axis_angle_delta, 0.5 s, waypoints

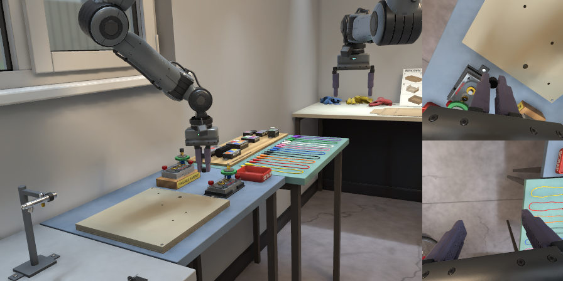R 508 -95 1100, 0 0 -100, 0 100 0, 94. L 196 306 909, 0 0 -100, -29 96 0, 14. Base. Camera -828 -188 1239, 89 40 -21, 40 -91 -6

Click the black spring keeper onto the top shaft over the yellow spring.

right position: 0.0 0.0 0.0
left position: 10.8 -2.2 2.0; rotation: -0.18 0.85 0.50 0.1; gripper: 0.0
base: 0.0 0.0 0.0
